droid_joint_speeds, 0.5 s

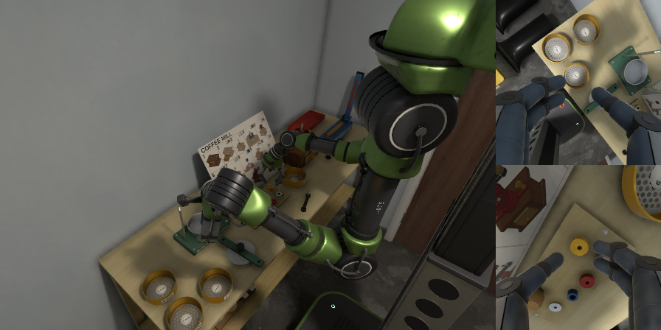R joints -6 10 73 28 -51 135, 568 -128 866, 0 0 -100, -76 -65 0, 34, tips 0 -26 145, 12 25 147, -12 25 147. L joints 42 -5 138 45 -104 115, 401 396 1157, 26 15 -95, 75 -65 10, 30, tips 0 24 146, 12 -23 147, -12 -23 147. Torso joints 791. Base. Camera -13 707 1765, 51 -59 -62, -76 -65 -1

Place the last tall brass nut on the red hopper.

[0.00, 0.04, -0.17, 0.05, 0.11, -0.08, 0.73, 0.000, 0.000, 0.000, 0.000, 0.000, 0.000, 0.000, 0.000, 0.000, 0.00, 0.00, 0.00, 0.00, 0.00, 0.00, 0.76, 0.000, 0.000, 0.000, 0.000, 0.000, 0.000, 0.000, 0.000, 0.000, 0.000, 0.000, 0.000, 0.000]
